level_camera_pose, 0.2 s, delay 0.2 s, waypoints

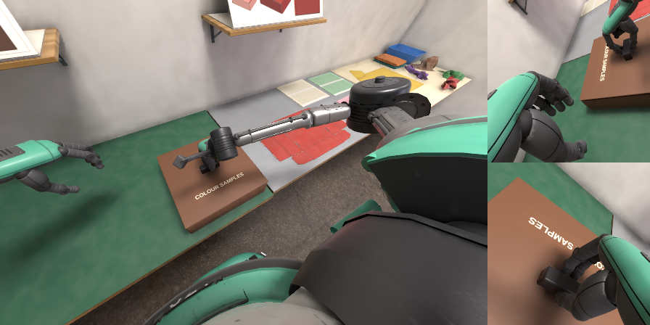R -98 464 339, -1 100 0, -50 -1 86, 16, tips 14 30 124, 24 60 126, 5 61 125, -10 43 56, -22 42 51. L -348 331 200, 11 97 21, -44 24 -87, 50, tips 15 -14 124, 21 -79 126, 4 -79 125, -13 -79 122, -28 -82 109. Base. Head -30 48. Camera 558, 4 80 60, 100 -5 0
R476616335499600500450499586016t500500500i500500500m500500500r500500500l500500500 L413583300511597521456524413050t500500500i500500500m500500500r500500500l500500500 B500500500 E500500

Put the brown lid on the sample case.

R475616335499600500450499586002t505534485i497481492m500485492l501500501 E501500
